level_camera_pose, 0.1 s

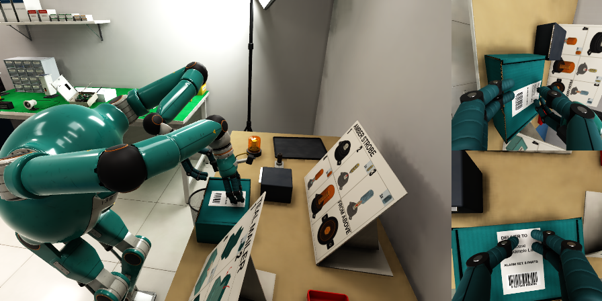R 30 514 649, 29 95 -12, -15 -8 -98, 19, tips 0 -22 147, 12 14 147, -12 15 147. L -68 477 743, 71 69 -12, 68 -73 -9, 39, tips 0 29 146, 12 -27 147, -12 -27 147. Base. Camera 615, -1 48 88, 100 2 0
R508629412529595488485492402019t500500500i500500500m500500500 L483619436571569488568427491039t500500500i500500500m500500500 B500500500

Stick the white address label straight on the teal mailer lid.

R503630412527595488485492402016t500504499i500501500 L488616447563576485575435490039i500499501
